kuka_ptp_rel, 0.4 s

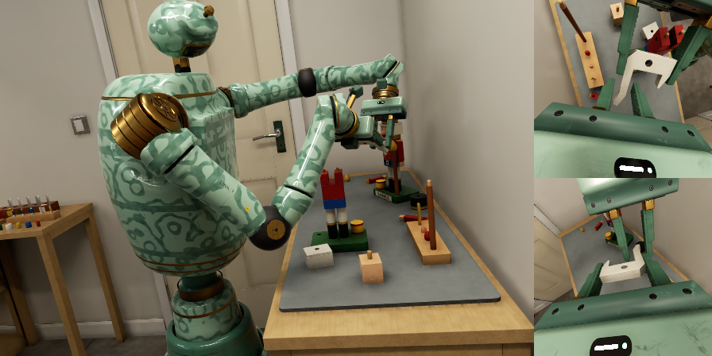R joints 41 -7 -31 110 67 -99 17, 483 112 1065, 36 79 -50, 91 -41 0, 66. L joints 103 35 -95 79 153 -97 -45, 523 131 1052, -21 -45 -87, -91 42 0, 30. Torso joints 329. Base. Camera 425 -958 1255, -19 95 -23, 97 16 -15

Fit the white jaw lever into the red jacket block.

R: GRIP(56.0)
L: PTP_REL {A1 6.43, A2 -0.91, A3 -2.27, A4 0.71, A5 -2.05, A6 -5.23, A7 5.49}
